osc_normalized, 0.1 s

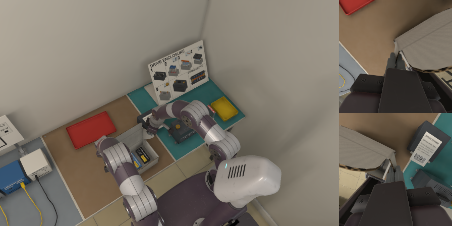R 488 -106 985, 15 11 -98, 62 -78 1, 6. L 483 141 977, 14 -10 -98, -62 -79 0, 7. Base. Camera -73 302 2284, 39 -37 -84, -57 -82 9

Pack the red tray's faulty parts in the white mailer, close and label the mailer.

[-0.018, 0.023, -0.001, 0.002, -0.007, -0.169, 0.84, -0.012, -0.027, 0.000, 0.002, 0.000, 0.157, 0.86, 0.000, 0.000, 0.000]
